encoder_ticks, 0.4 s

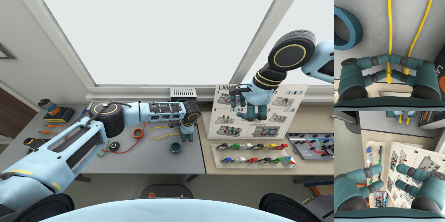R joints 137 70 -123 124 109 -92 44, 381 -273 259, 0 0 -100, 99 11 0, 23, tips 19 -20 109, 19 20 109, -19 20 109, -19 -20 109. L joints 71 -4 -97 71 73 -79 -96, 415 -101 8, 0 0 -100, 100 10 0, 0, tips 19 5 106, 19 -7 106, -19 -12 106, -19 10 106. Torso joints 678. Base. Head 0 52. Camera 129 -3 591, 61 0 -79, 0 -100 0
3608,2841,651,3455,3290,1003,2544,23,19,-20,109,19,20,109,-19,20,109,-19,-20,109,2855,1997,945,2857,2881,1152,954,0,19,5,106,19,-7,106,-19,-12,106,-19,10,106,678,0,0,2048,2047,2639

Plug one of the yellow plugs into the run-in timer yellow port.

3539,2635,698,3382,3346,1095,2644,23,19,-20,110,19,19,109,-19,19,109,-19,-20,109,2923,2199,991,3243,2912,1053,1114,0,19,-8,96,19,11,89,-19,8,88,-19,-9,88,678,0,0,2048,2045,2638
